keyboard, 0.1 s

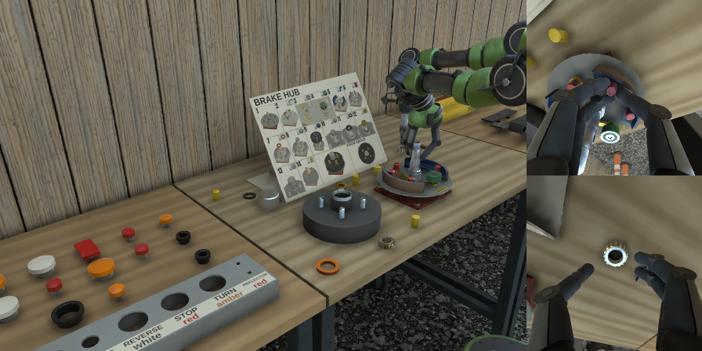R 440 559 1451, 0 100 0, 39 0 92, 57, tips 0 -38 145, 12 36 147, -12 36 146. L 419 533 1222, -3 100 0, 100 3 4, 3, tips 0 10 145, 12 -14 147, -12 -6 146. Base. Camera 618, -2 43 90, 100 5 0

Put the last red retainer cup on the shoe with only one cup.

L> f2 s1 x3
